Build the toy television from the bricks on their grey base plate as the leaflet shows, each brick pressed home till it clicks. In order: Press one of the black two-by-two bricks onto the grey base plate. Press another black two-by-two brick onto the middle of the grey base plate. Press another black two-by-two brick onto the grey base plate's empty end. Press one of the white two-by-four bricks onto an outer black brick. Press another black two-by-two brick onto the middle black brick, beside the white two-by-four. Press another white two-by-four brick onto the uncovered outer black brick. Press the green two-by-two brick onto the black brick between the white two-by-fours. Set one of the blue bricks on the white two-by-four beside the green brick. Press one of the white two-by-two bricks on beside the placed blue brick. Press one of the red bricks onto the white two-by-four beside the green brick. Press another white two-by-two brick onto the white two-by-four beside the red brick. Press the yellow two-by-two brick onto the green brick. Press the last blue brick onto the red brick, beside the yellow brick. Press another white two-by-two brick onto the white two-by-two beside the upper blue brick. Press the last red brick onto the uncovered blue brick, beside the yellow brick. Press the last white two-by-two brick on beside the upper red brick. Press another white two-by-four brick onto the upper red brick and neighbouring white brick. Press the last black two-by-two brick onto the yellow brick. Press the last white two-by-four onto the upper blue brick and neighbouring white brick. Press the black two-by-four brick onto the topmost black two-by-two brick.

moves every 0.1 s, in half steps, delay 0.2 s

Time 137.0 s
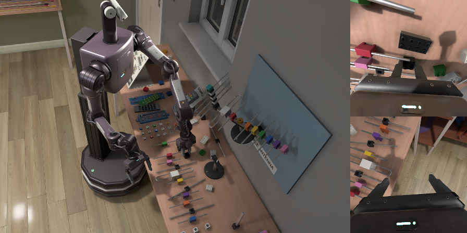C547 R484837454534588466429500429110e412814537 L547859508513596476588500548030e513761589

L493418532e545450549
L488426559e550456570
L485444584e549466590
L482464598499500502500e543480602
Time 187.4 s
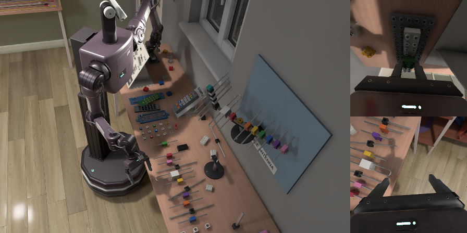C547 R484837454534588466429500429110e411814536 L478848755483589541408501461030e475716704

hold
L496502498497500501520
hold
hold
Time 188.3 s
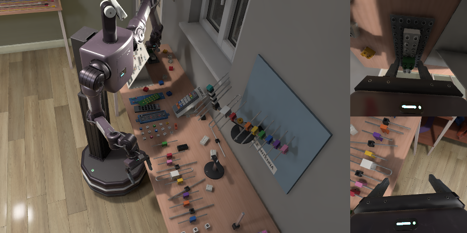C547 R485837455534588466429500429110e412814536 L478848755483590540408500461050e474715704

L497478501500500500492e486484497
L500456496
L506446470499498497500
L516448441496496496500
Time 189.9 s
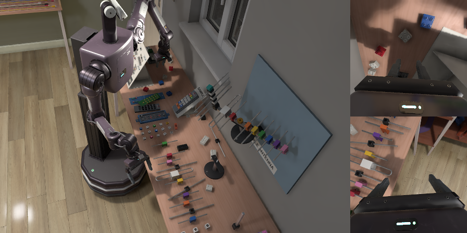C547 R485837455534588466429500429110e412815536 L500839694492598519416504446042e468709702

L535504395489492495500
L537504395489492495500
L535504395489492495500
L534506396487492494500
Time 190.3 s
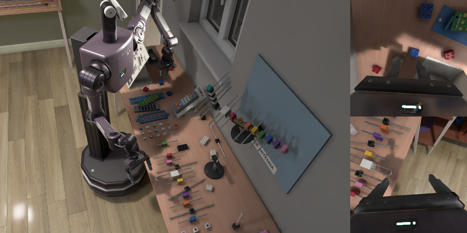C547 R485837455534588466429500429110e412814536 L509840670495599510419502441042e475719705

L533512403489494495500
L529518416491494496500
L516528445
L505532478
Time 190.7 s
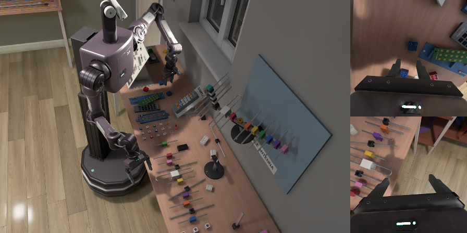C547 R485837455534588466429500429110e412814536 L517843648499600502423500436042e485735704

L497520496499500497500
hold
hold
hold
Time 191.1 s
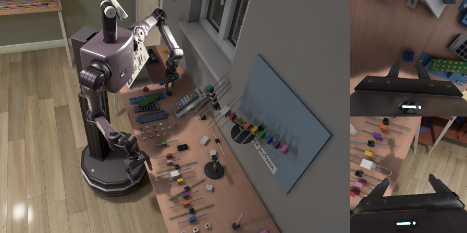C547 R485837455534588466429500429110e412814536 L519848643500600500424500435042e490744702

L501512498500502500500
L504526496500504500500
L504536496500504500500
L502540496500504500500
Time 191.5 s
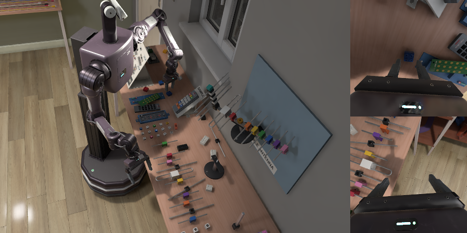C547 R485837454534588466429500429110e412814536 L519850643500600500423500436042e490744702

L501534498
L498524499
L498512499
L498502499
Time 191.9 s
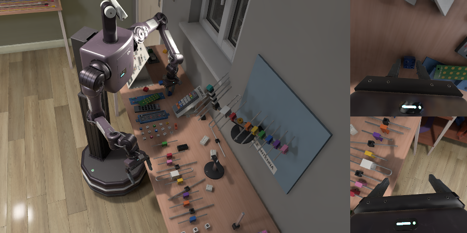C547 R485837455534588466429500429110e412814536 L520858643500600500422500438042e492750700

hold
L498498499500500500478
L498498499
hold
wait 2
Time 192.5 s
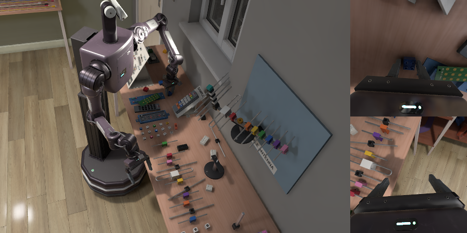C547 R485837455534588466429500429110e412814536 L520859643500600500422500438042e493751700

hold
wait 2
L498478499
L497454501
L494430513
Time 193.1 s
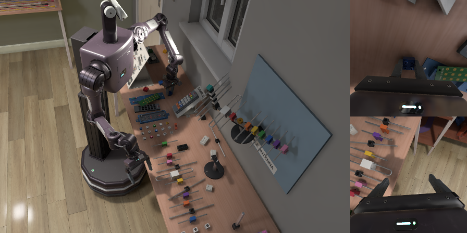C547 R485837455534588466429500429110e412814536 L520859643500600500422500438030e493750700

L486420529500502500500
L476434557500504500500
L468458582500508500500e436402515
L463478596500508500500e432404506
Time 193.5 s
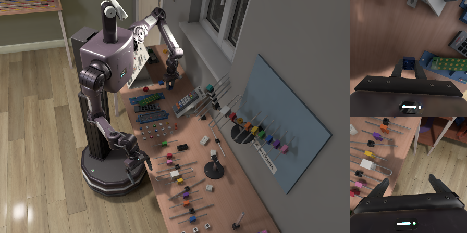C547 R485837454534588466429500429110e412814536 L519845646500600500421500438030e488740703

L463488600500508500500e434414498
L461492599500508500500
L463492600500506500500
L463492600500506500500
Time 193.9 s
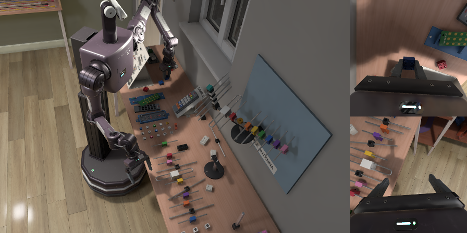C547 R484837455534588466429500429110e412815536 L511839666500600500418500443030e473718705

L461492599500508500500
L461492599500508500500
L461492599500508500500
L463492600500506500500e482482491
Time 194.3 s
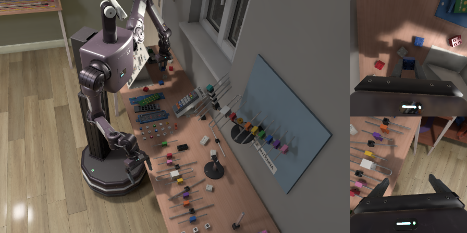C547 R485837455534588466429500429110e412815536 L503838689500600500415500448030e464705701

L463492600500506500500e485490495
L463492600502508501500e492494498
L461490599502508501500
L461492599501506498500
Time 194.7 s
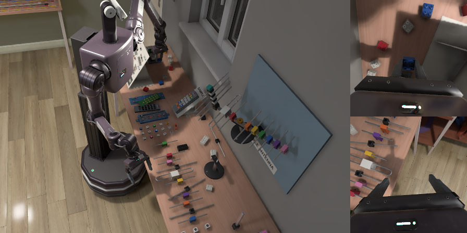C547 R485837455534588466429500429110e412815536 L495836711500600499412500453030e460701699

L462494597501506498500
L465498592502508501500
L468508580502506501500
L479520550500504500500
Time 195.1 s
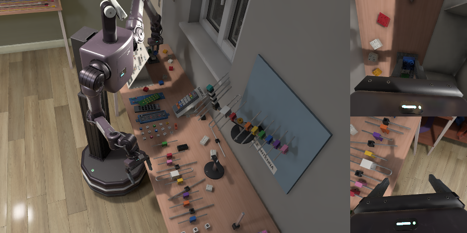C547 R485837455534588466429500429110e412814536 L487835734500600500409500458030e460701699

L490528520
L496518503
L498504499
hold
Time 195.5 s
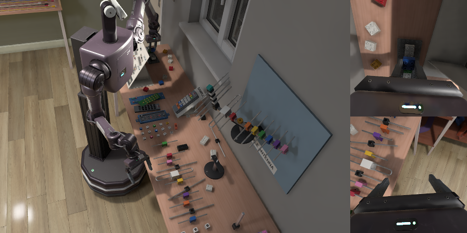C547 R485837455534588466429500429110e412814536 L483839746500600500408500461030e463708702

hold
hold
hold
hold
L497512501e497514505
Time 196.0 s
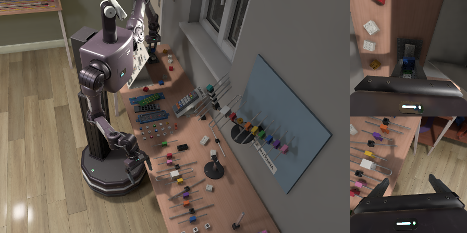C547 R485837455534588466429500429110e412814536 L483840746500600500408500461030e463708703

L494526504
L493528505
L495522506
L498516504
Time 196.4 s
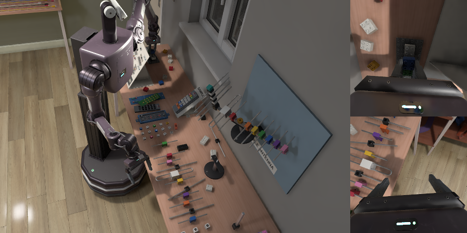C547 R485837455534588466429500429110e412815536 L482844747500600500408500461030e463711704

L497508501
L498502499
hold
hold
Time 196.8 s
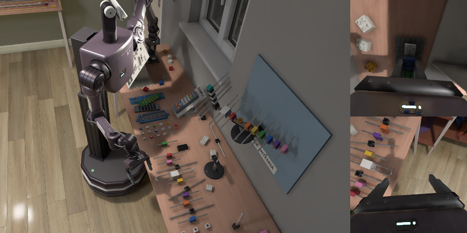C547 R485837455534588466429500429110e412815536 L482847748500600500408500461030e465714705

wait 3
L496498498
L496496498
hold
L499496497
L497498496
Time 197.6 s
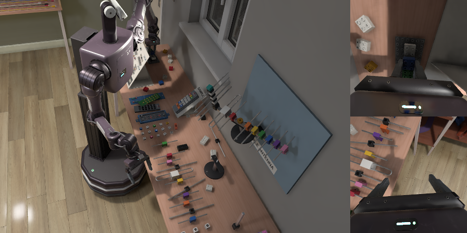C547 R485837455534588466429500429110e412815536 L482847748500600500408500461030e465714705

L496500498
L498502499
L498504499
L498510499
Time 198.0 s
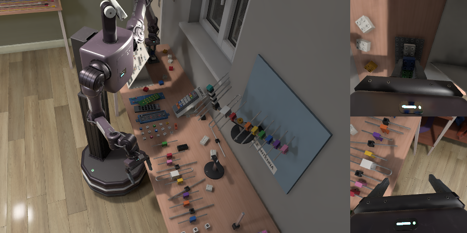C547 R485837455534588466429500429110e412815536 L482847747500600500408500461030e465714705

L498518499
L498526499
L499532497
L499534497
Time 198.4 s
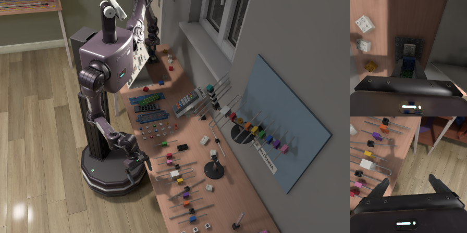C547 R484837454534588466429500429110e412815536 L482847747501600500408501461030e465715705

L499532497
L499522497
L499512497
L498510499
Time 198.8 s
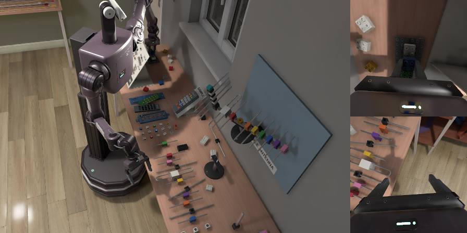C547 R484837454534588466429501429110e412815536 L482847747500600501408501461030e465715705

L498508499
hold
hold
L499502497500500500520
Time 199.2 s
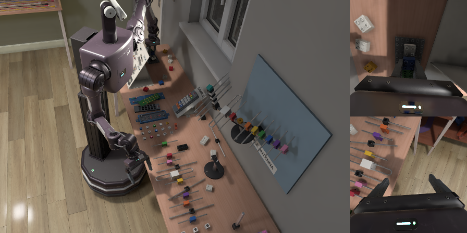C547 R485837455534588466429500429110e412815536 L482848747500600500408500461030e465715705

hold
hold
hold
hold
hold
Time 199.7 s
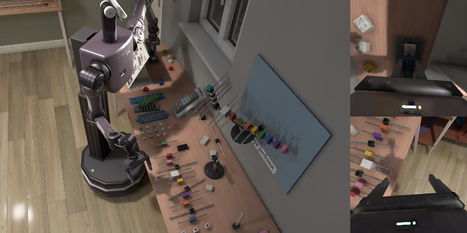C547 R485837455534588466429500429110e412815536 L482848747500600500408500461034e466715705

hold
hold
hold
L496478498
L498456495e480468490
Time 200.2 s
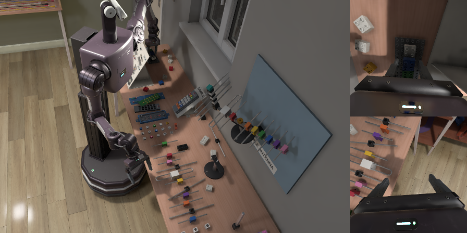C547 R485837455534588466429500429110e412815536 L482848747500600500408500461050e466715705

L511448474
L525454446501502498500
L534478423
L541502409500502500500
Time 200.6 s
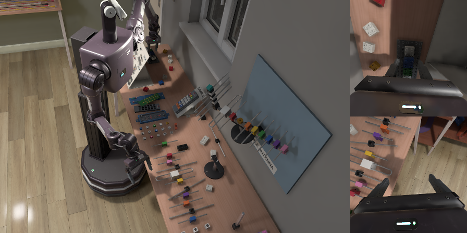C547 R484837455534587466429500429110e412815536 L484839743500600500408500461050e462709703

L546514404
L546514404500502500500e507506504
L544514404500504500500e508512506
L544512404e514518507
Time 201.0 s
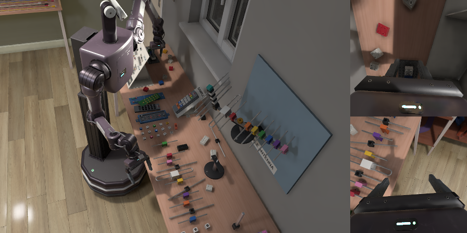C547 R485837455534588466429500429110e412815536 L494840723500600501407500462050e463704700

L544512404498502499500e518524509
L545514406498502499500
L541522413500502500500
L534530423500502500500
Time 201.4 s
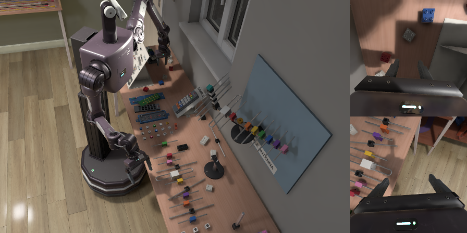C547 R485837454534588466429500429110e412815536 L504843702500600500407500464050e465707702

L520534452
L507532481
L499520497
hold
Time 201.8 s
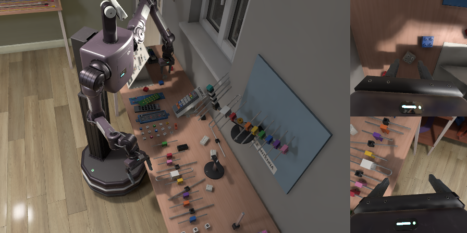C547 R485837455534588466429500429110e412815536 L511850688500600500406500465050e473716704

hold
hold
L498498499500486500500
L498498499500470500500
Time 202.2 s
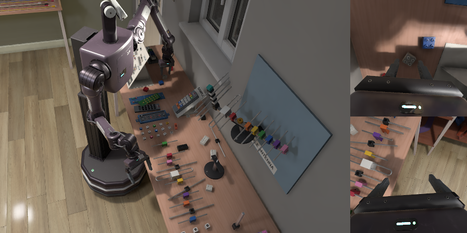C547 R485837455534588466429500429110e412815536 L511852688500600500406500465050e474718705

L498498499500464500500
L498500499500464500500
L496500498500464500500
L496498500501464498500
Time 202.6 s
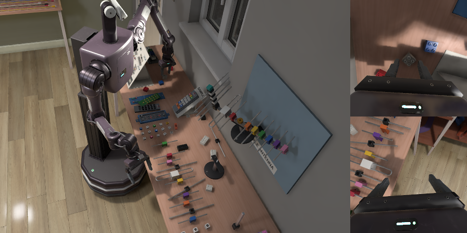C547 R485837455534588466429500429110e412815536 L511852688500600500416500446050e474719705

L497498501501464498500
L498500499500462500500
L498500499500462500500e494510504
L498498499500464500500
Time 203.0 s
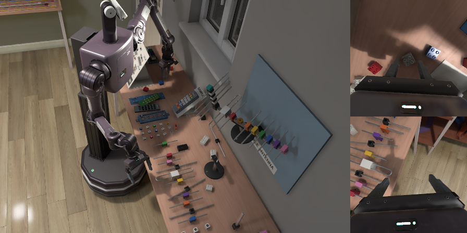C547 R485837455534588466429500429110e412815536 L511852688500600500435500424050e473719705

L496498498500464500500
L496500498500464500500
L498500499500464500500
L498500499500466500500
